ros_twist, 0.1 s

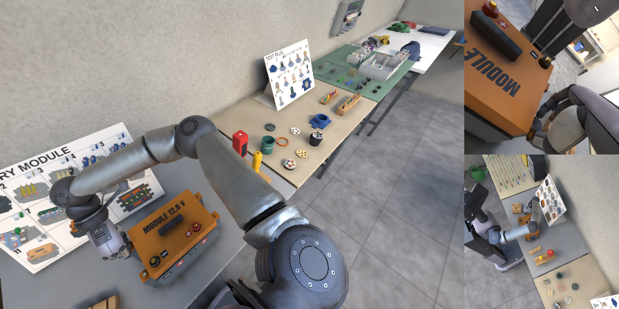R 402 20 116, 4 -6 -100, -96 26 -6, 0, tips 15 28 90, 16 44 91, 6 37 54, -8 36 48. Base. Head -48 49. Camera 103 -60 644, 44 -49 -75, -75 -66 0

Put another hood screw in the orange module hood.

twist: {linear: {x: -0.004, y: 0.005, z: -0.009}, angular: {x: 0.00, y: 0.00, z: 0.00}}
gripper: {position: 0.000}
thumb: {thumb_x: 0.000, thumb_y: 0.000, thumb_z: 0.000}
index: {index_x: 0.000, index_y: 0.000, index_z: 0.000}
middle: {middle_x: 0.000, middle_y: 0.000, middle_z: 0.000}
ring: {ring_x: 0.000, ring_y: 0.000, ring_z: 0.000}
cmd_vel: {linear: {x: 0.000, y: 0.000}, angular: {z: 0.00}}
head: {pan: 0.00, tilt: 0.00}
